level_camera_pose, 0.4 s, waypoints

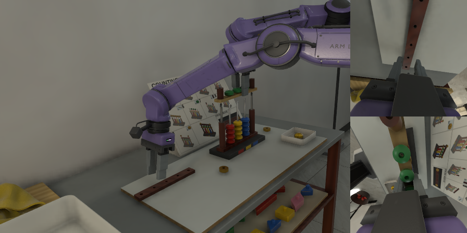R 216 247 1054, 0 100 0, -68 0 73, 27. L -87 399 775, -13 98 -11, 66 0 -75, 36. Base. Camera 466, -2 29 96, 100 8 0
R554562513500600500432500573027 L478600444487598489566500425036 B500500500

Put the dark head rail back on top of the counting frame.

R554568514500600500432500573000
